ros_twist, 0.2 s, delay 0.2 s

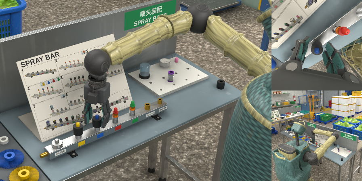R 631 206 89, 0 0 -100, -90 -44 -1, 52. Base. Camera -344 1092 1050, 56 -63 -54, -72 -69 4

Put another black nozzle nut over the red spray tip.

twist: {linear: {x: -0.001, y: -0.013, z: 0.127}, angular: {x: 0.00, y: 0.00, z: 0.02}}
gripper: {position: 0.052}
cmd_vel: {linear: {x: 0.000, y: 0.000}, angular: {z: 0.00}}
